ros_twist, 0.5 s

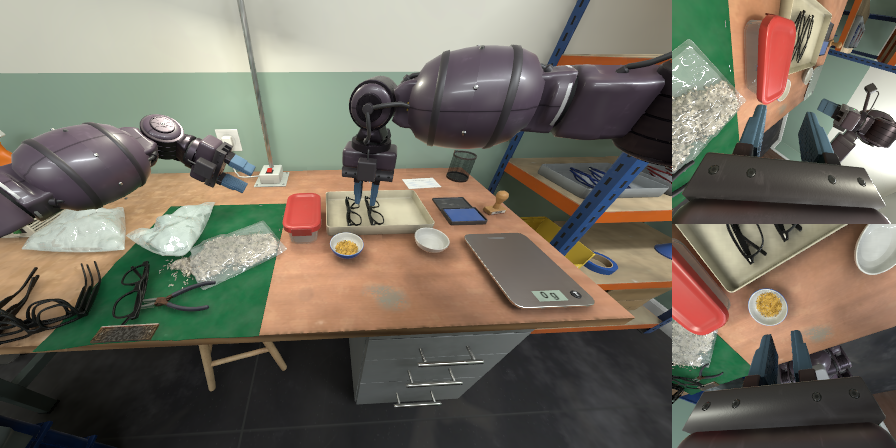R 750 -86 168, 1 0 -100, -28 -96 0, 20. L 846 191 168, 1 -83 -56, 0 -56 83, 42. Camera 347 -4 412, 78 -4 -62, -5 -100 0

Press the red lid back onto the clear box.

finished: true
